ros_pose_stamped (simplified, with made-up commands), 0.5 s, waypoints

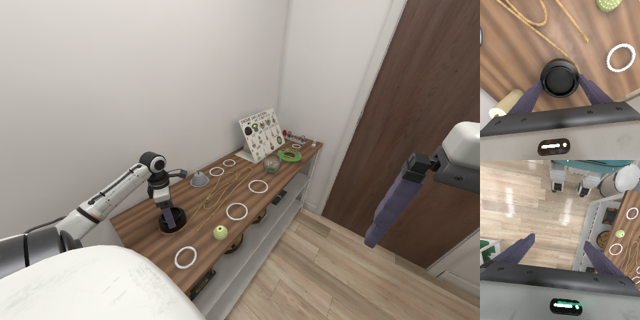R 366 -70 376, 0 0 -100, 0 100 0, 128. L 293 560 48, 0 0 -100, -45 -89 0, 96. Base. Head 40 32. Camera 139 58 591, 65 55 -53, 64 -77 0
right_pose: {position: {x: 0.3663, y: -0.0701, z: 0.3763}, orientation: {x: -0.001, y: -1.000, z: -0.001, w: 0.000}}
right_gripper: {position: 0.1280}
left_pose: {position: {x: 0.2931, y: 0.5597, z: 0.0480}, orientation: {x: -0.973, y: 0.230, z: 0.000, w: 0.001}}
left_gripper: {position: 0.0962}
base: {forward: 0.0000, left: 0.0000, turn_left: 0.000}
head: {pan: 0.698, tilt: 0.559}

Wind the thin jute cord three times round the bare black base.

right_pose: {position: {x: 0.3662, y: -0.0701, z: 0.3763}, orientation: {x: -0.001, y: -1.000, z: -0.001, w: 0.000}}
left_pose: {position: {x: 0.2934, y: 0.5604, z: 0.0481}, orientation: {x: -0.975, y: 0.222, z: 0.000, w: 0.001}}
left_gripper: {position: 0.0562}
base: {forward: 0.0002, left: 0.0000, turn_left: 0.000}
head: {pan: 0.697, tilt: 0.559}
